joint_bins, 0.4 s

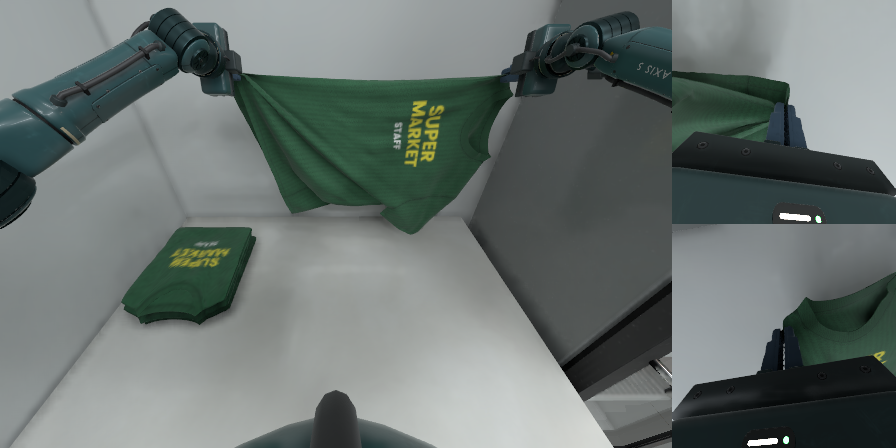R joints 113 40 -108 48 -89 30 104, 775 -393 1346, 94 0 -33, -33 0 -94, 4. L joints 99 30 -76 62 46 -50 -48, 772 230 1350, 95 0 -31, 31 0 95, 3. Torso joints 493. Base. Head 0 38. Camera 116 0 1433, 79 0 -62, 0 -100 0

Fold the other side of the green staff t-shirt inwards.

139 150 106 175 100 125 171 15 121 149 120 168 123 116 149 0 128 128 128 128 128 128
